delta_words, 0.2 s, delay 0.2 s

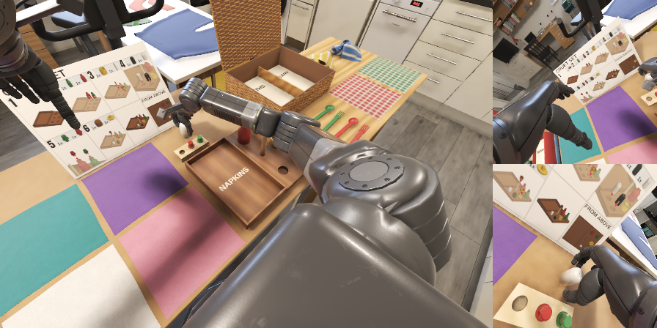R -214 568 583, 1 100 0, -67 1 74, 55, tips 15 12 124, 23 82 125, 7 82 125, -10 40 66, -22 39 59. L -337 266 322, 0 100 -1, 72 -1 -70, 96, tips 15 12 123, 21 -106 124, 4 -106 125, -13 -107 122, -28 -104 102. Base. Head -46 52. Camera 610, 3 80 60, 100 -3 0

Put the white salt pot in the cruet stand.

R right 1 down 4 tipaway 0 open 1t500500500i500500500m500500500r500500500l500499499 L left 1 B500500500
